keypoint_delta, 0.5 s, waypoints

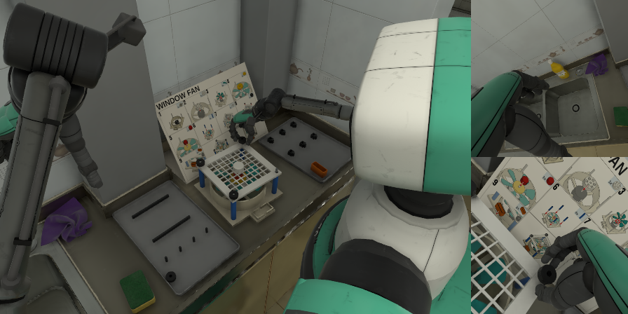R 27 809 948, 0 100 0, -82 0 58, 30, tips 14 24 125, 24 69 126, 6 69 125, -10 42 63, -22 40 57. L -228 332 339, 0 100 0, 87 0 -49, 96, tips 15 12 123, 21 -106 124, 4 -106 125, -13 -107 122, -28 -104 102. Base. Camera 1719, 0 69 73, 100 -1 0

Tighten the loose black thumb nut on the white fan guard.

R501499502484500532511500470t501507500i500495500m500494500r500499502l501499502 L500500500 B500500500
